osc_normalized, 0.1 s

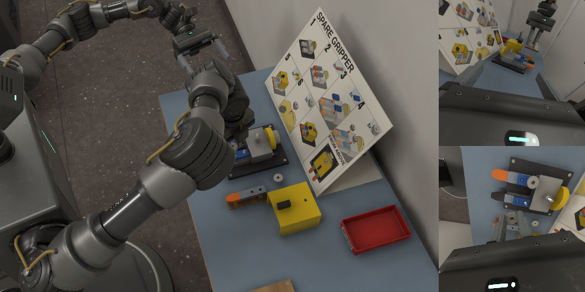R 548 -66 123, 1 0 -100, 97 26 1, 24. L 612 224 122, 10 -99 -12, -99 -10 5, 110. Base. Camera 263 -701 1190, 20 51 -84, 90 -43 -5

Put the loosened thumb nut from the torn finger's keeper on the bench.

[-0.095, -0.026, -0.015, -0.001, -0.001, -0.320, 1.00, 0.000, 0.000, 0.000, 0.000, 0.000, 0.000, -1.00, 0.000, 0.000, 0.000]
